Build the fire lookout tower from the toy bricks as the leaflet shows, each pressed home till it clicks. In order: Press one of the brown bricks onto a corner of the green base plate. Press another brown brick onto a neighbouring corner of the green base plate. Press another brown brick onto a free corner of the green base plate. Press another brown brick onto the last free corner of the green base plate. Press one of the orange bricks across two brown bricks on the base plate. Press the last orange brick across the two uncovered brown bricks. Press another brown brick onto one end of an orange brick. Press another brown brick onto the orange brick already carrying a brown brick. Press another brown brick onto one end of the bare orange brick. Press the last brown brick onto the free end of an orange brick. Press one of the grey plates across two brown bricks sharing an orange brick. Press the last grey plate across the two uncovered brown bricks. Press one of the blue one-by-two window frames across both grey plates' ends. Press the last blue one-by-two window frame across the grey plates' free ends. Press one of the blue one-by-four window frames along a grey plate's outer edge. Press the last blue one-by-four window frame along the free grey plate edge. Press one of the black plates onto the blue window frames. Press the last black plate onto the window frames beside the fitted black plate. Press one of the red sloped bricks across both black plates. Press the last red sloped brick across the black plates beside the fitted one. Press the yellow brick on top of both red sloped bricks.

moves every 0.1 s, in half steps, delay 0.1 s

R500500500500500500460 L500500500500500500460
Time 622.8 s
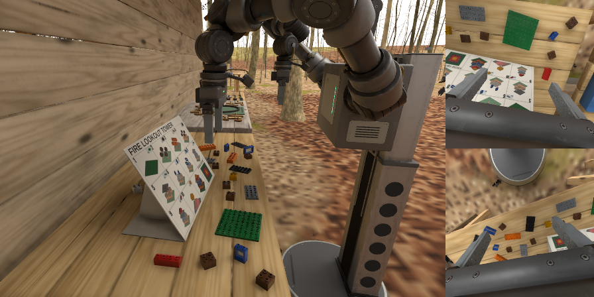C520 R558538507500600500482500402110e560457569 L492545407500600500482500402110e541467370

R494514510500510500460 L502506506500510500460
R485534523500524500460 L506516512500524500460
R474558539500534500460 L509528522500534500460
R464576551500536500462e473550537 L509536530500538500460
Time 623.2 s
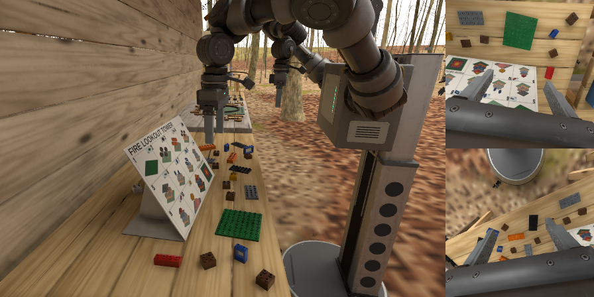C520 R556542509500600500472500404081e558459571 L492547408500600500472500404083e540468370

R460586558500536500500e482542539 L511542534500540500473
R460586560500536500500e484544541 L512548539500540500500
R462586561500538500500e480558543 L516550539500540500500
R462588559500538502500 L516552539500538500500
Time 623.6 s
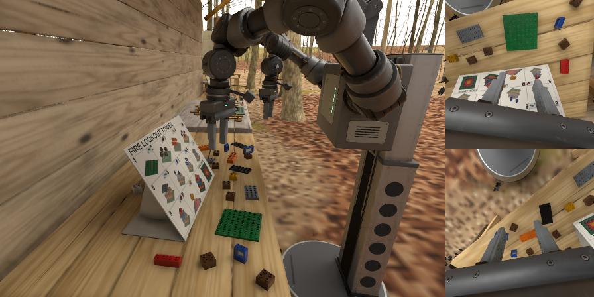C520 R548559521500600500448500415050e554468578 L495556415500600500446500416049e537471372

R460590560500538502500 L514552541500538500500
R458588560500536500500 L514550543502538500500e471530515
R458588560500536500500 L514550541502540500500e469536515
R460588560500536502500 L516552539500540500500
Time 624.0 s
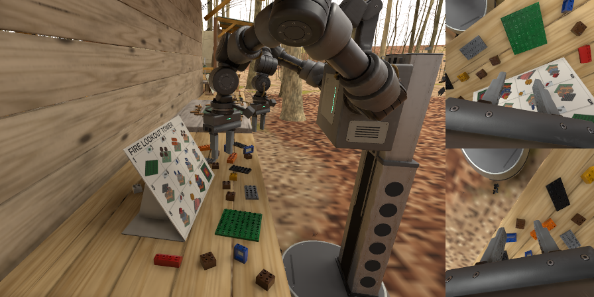C520 R540578533501600500428500431050e550484588 L498567424500600500426500433049e531475375

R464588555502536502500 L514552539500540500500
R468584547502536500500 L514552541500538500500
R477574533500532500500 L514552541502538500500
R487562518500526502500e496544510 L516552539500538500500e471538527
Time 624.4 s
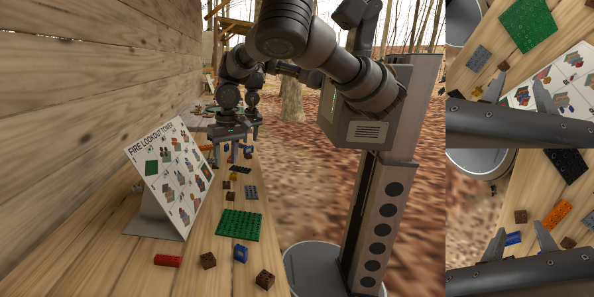C520 R533595544501600500412501452050e548499595 L501577432500600500410500456049e525481381

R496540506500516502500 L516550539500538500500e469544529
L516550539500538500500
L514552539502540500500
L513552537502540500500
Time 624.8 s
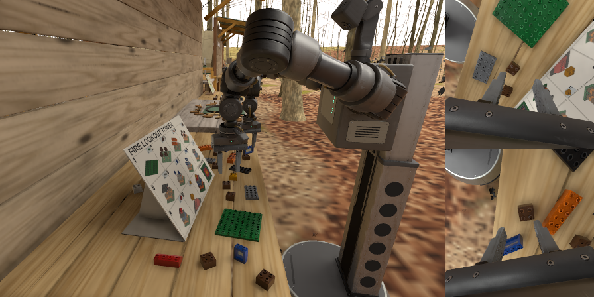C520 R532602545500600500408500460050e548505596 L504588440500600500402500482049e519489387

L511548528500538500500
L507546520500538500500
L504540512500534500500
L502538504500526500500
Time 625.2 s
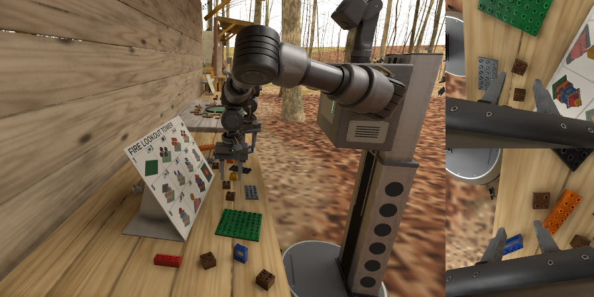C520 R532602545500600500408500460050e548505596 L506598445500600500400500510049e515495393

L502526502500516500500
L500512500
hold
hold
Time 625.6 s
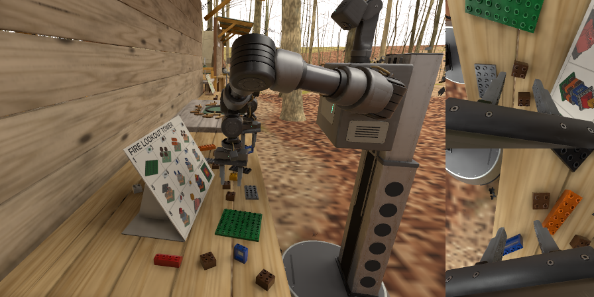C520 R532602545500600500408500460050e548505596 L506602446500600500402500519049e514499395

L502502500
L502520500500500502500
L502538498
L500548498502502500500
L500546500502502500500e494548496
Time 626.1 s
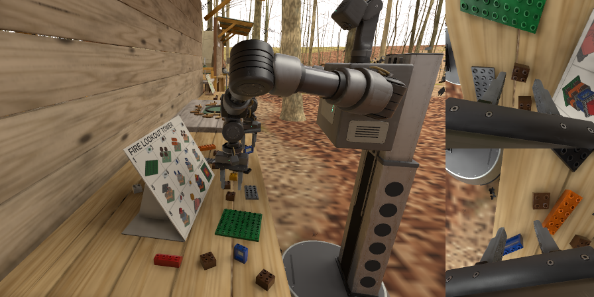C520 R532602545500600500408500460050e548505596 L506607445500600500402500520049e513502396

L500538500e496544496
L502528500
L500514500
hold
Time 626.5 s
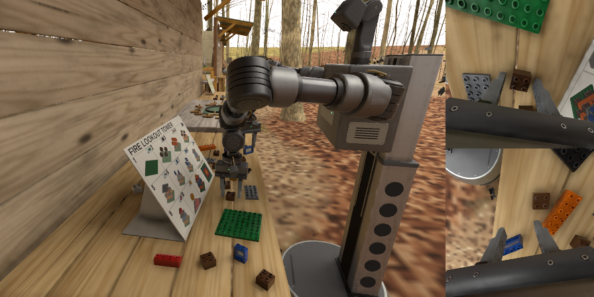C520 R532602545500600500408500460050e548505597 L506614445500600501402500520049e512510395

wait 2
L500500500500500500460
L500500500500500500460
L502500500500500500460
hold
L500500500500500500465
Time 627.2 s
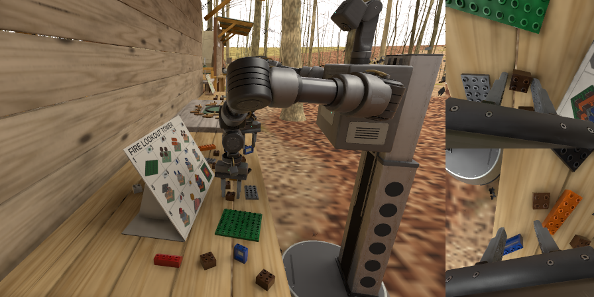C520 R532602545500600500408500460050e548505597 L506615445500600501402500520035e512511395

hold
R500500498500510500500 L500488500
R498500496500524500500 L500466500
R496498496500536500500 L500444500
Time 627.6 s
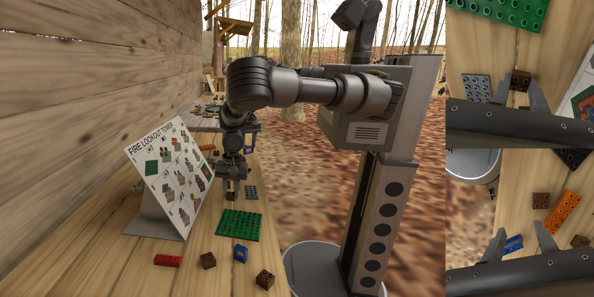C520 R532602545500600500407500462050e548505596 L506614445500600500402500520030e512510395

R496496494500540500500 L502432500
R496496494500540500500 L500434500
R494496492500540500500 L500444500
R494496492500540500500 L500464500e506468500
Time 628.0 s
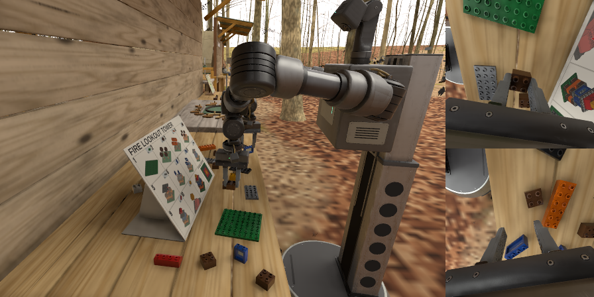C520 R531602544500600500401500488050e547506596 L506602445499600501402499520030e514502393

R494496490500540500500
R492498490500540500500 L500496500
R492498490500540500500
R492496490502540500500
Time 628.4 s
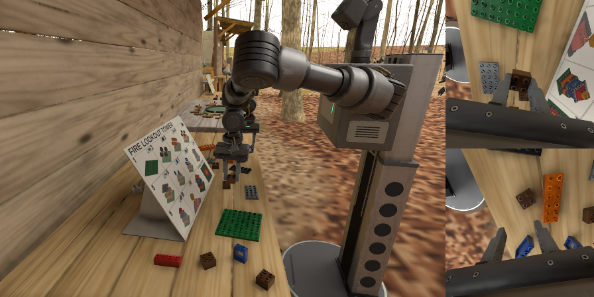C520 R530601542500600500401500516050e546506594 L506597445500600500402500520030e515498393

R492496490502540500500
R492496488500540500500
R492496488500538500500e494496490
R492496490500538500500e494494488
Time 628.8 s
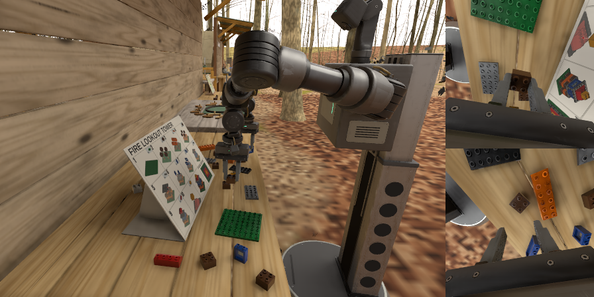C520 R528600540500600500410500543050e545507592 L506597445500600501402500520030e515498393

R490496490500540502500
R490498488500540502500e494494488
R492500488500540500500e493484480
R492500490500540500500e495482484
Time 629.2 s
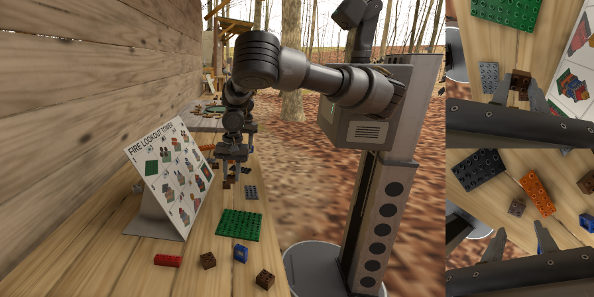C520 R526600537500600500425500567050e544506590 L506597445500600501402500520030e515498393

R494500492500540500500
R494500492500538500500
R494502492500540500500
R494504492500540500500
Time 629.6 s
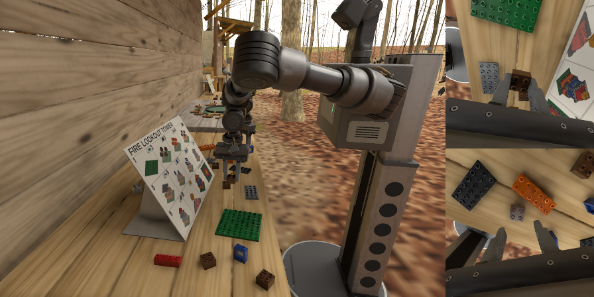C520 R525600535500600500447500585050e543504587 L506597445500600501402500520030e515498393

R494506492500540500500
R496510494500534500500
R498516496500528500500
R498516498500518500500
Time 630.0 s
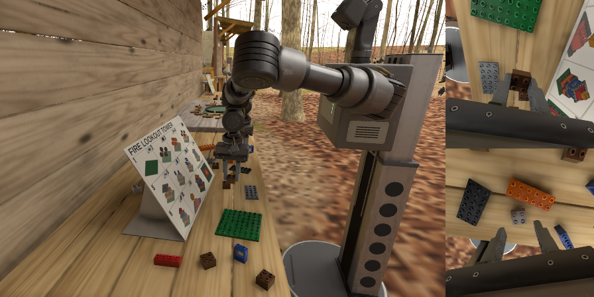C520 R524601534500600500471500596050e542507586 L506597445500600501402500520030e515498393

hold
R500502500500502500500
hold
hold
R500528500
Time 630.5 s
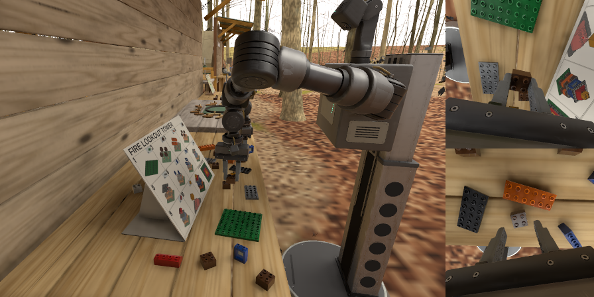C520 R523603534500600500480500598050e541509585 L506597445500600501402500520030e515498393

R502554500
R502562500 L500500500
R500546498
R500526498
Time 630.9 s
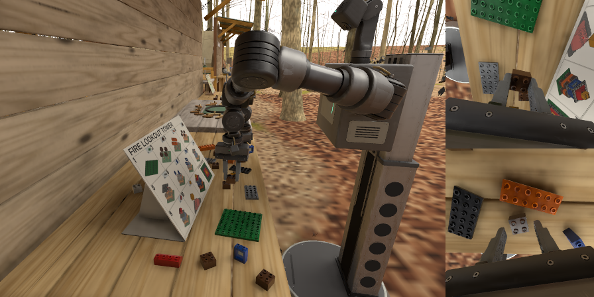C520 R524611534501600500480500598050e540515585 L506597446500600501402500520030e515498393

hold
hold
hold
R500500502500498500460
R500500502500498500460
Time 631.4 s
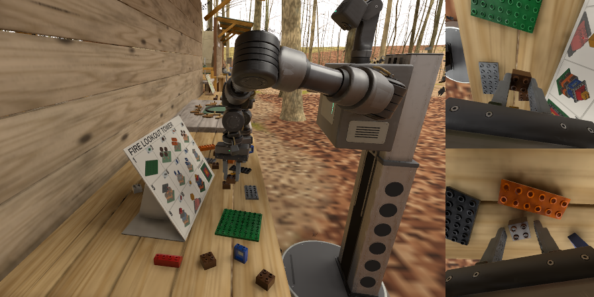C520 R524615533500600500479500598050e540517584 L506597445500600501402500520030e515498393

R500500500500500500460
hold
R500500500500500500466
hold
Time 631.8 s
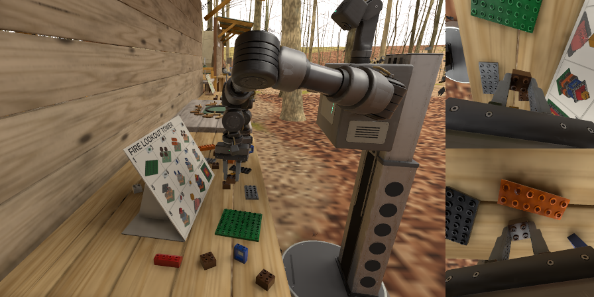C520 R523615533500600500479500598031e540517584 L506597445500600501402500520030e515498393

R500488500 L505502486
R500466500 L510504462
R502444500 L517506435
R502432498e506446502 L522508411
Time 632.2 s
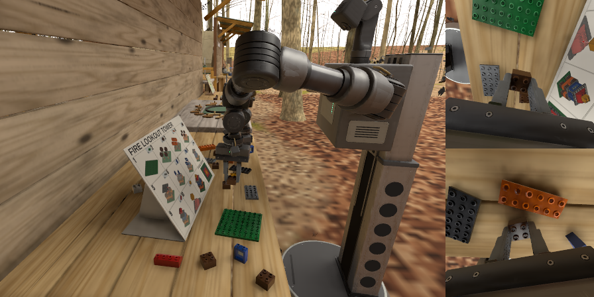C520 R523612534500600500479500598031e540515585 L507598442500600500402500520030e516498389

R500434498e506448498 L526512399498502500500
R500444498e506456498 L526514395
R502464500500500500500 L526514395e556530396
R500482502 L526512393e566536393
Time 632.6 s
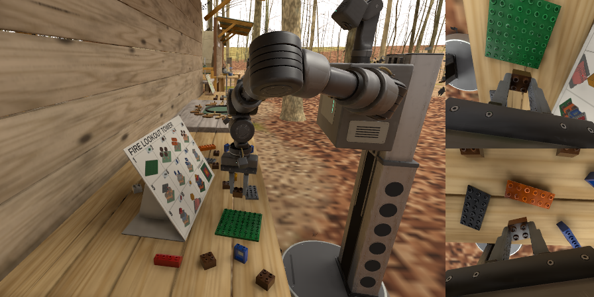C520 R524599533500600500479500598031e542506586 L511600423500600500402500521030e523500372

R500496500 L526516399500502500500
L524524411
L517534435
L507540464
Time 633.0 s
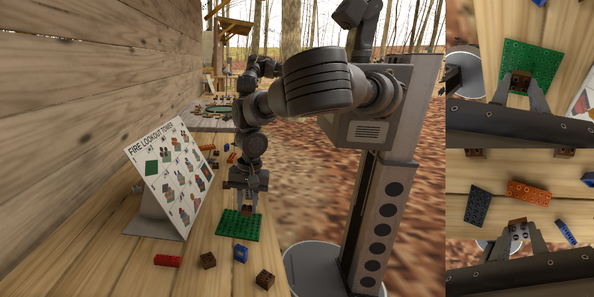C520 R524597533500600500479500598031e542504586 L517603403500600500403500522030e536507352

L503534486
L502518496
L500506500
hold
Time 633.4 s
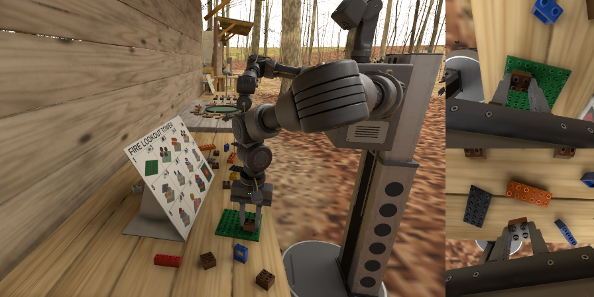C520 R523597533500600500479500598031e542504586 L518610398500600500403500522030e539511349

hold
hold
hold
L500502500500502500500
L500506500
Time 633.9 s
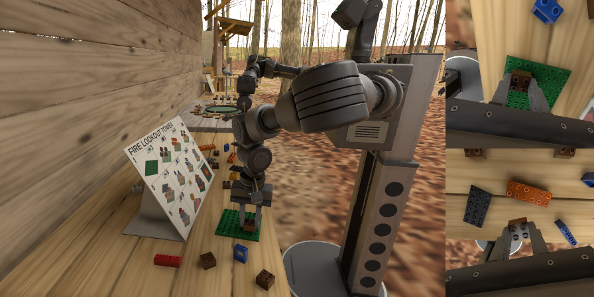C520 R523597533500600500479500598031e542504586 L518610398500600500403500522030e539511349

L500512500
L500512500
L500508498
hold
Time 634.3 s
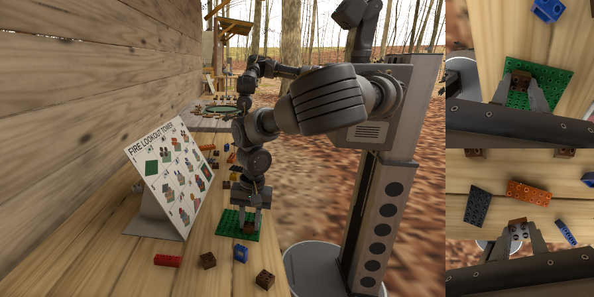C520 R523597533500600500479500598031e542504586 L517612398500600500403500523030e538513350

L502500500
L504500502
L502500504
L498500504
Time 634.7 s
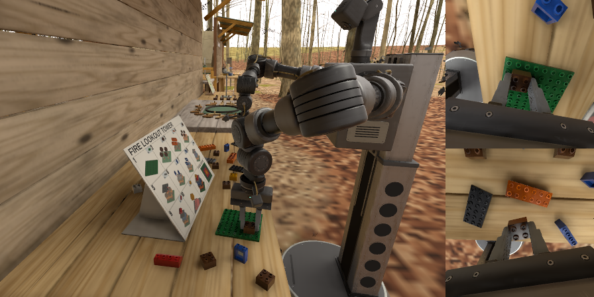C520 R523597533500600500479500598031e542504586 L518612398500600500403500523030e539513350

L496502500
L496504496
L498512496e502516498
L502520498e500520498
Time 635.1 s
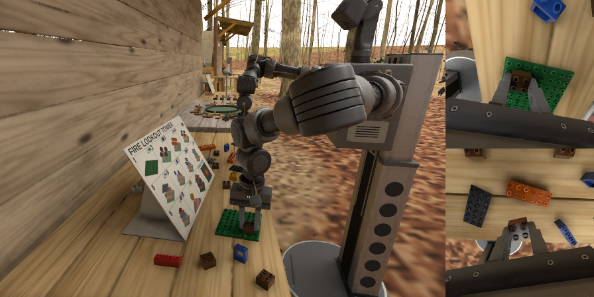C520 R524597534500600500479500598031e542504586 L517612398500600500403500523030e538513350

L502520498e498518502
L502514498e498508502
L502508498e502512498
L502502498e504512496
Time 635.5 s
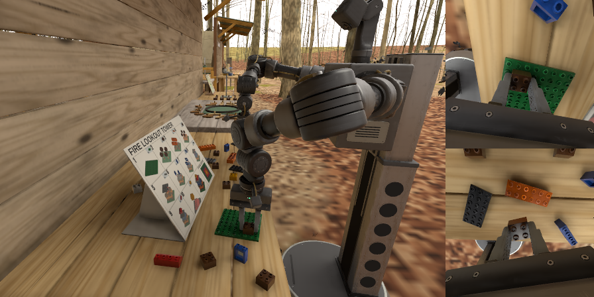C520 R524597534500600500479500598031e542504586 L517613398499600500403499523030e538515349

hold
hold
hold
hold
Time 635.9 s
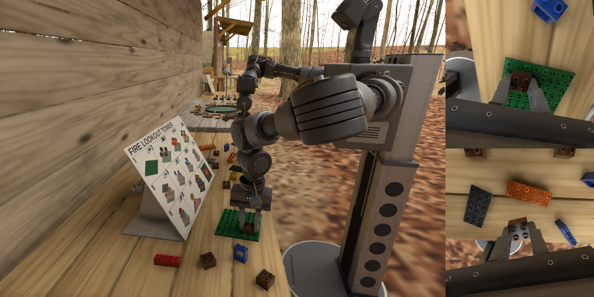C520 R524597533500600500479500598031e542504586 L517613398499600500403499523030e539516349

hold
L500502500500500500510
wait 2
L500500500
L500484502
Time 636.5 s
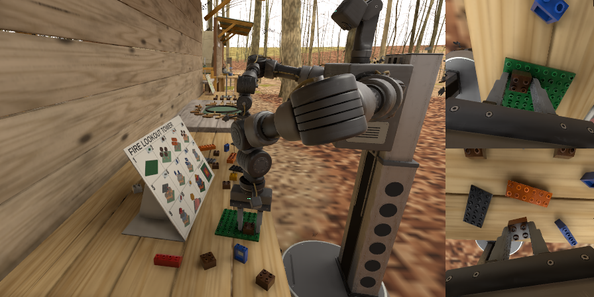C520 R523597533500600500479500598031e542504586 L517613398500600500403500523040e539516349

L500460504
L495444524
L490446560
L483458587
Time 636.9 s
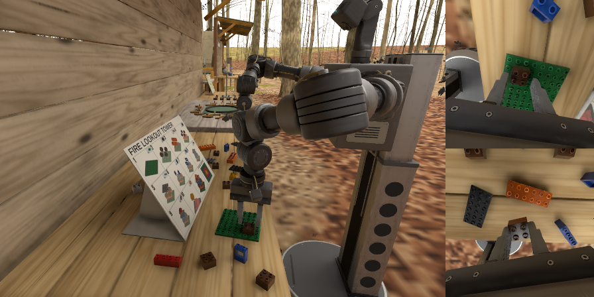C520 R524597533500600500479500598031e542504586 L517607400499600500403499523040e539513349

L480470595e435470579
L481480583e445474574
L485484565
L492490542
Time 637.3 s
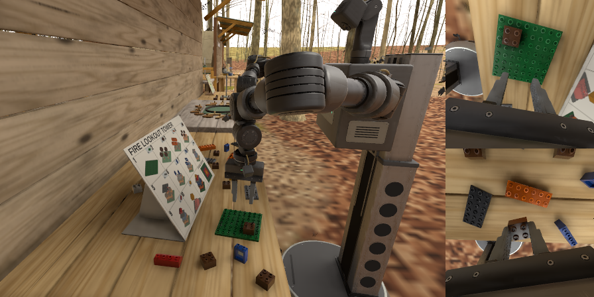C520 R523597534500600500479500598031e542504586 L513600417499600500403500523040e527507363

L497496520
hold
hold
hold
